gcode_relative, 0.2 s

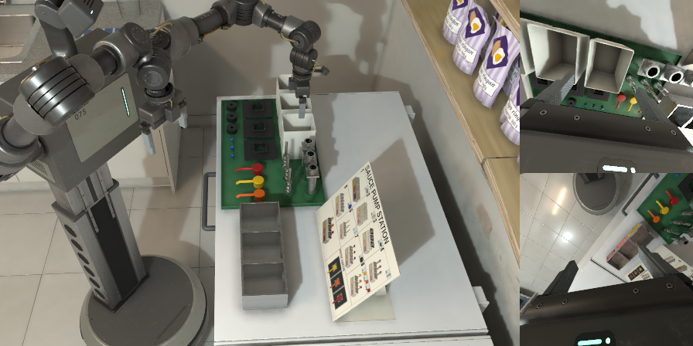R 313 48 542, 0 0 -100, 0 100 0, 110. L 347 665 242, 0 0 -100, 62 -79 0, 110. Base. Camera 1050 -587 1434, -39 55 -74, 82 58 0

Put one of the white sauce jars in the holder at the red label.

T2 G91 G1 X0.1 Y0.4 Z-12.5
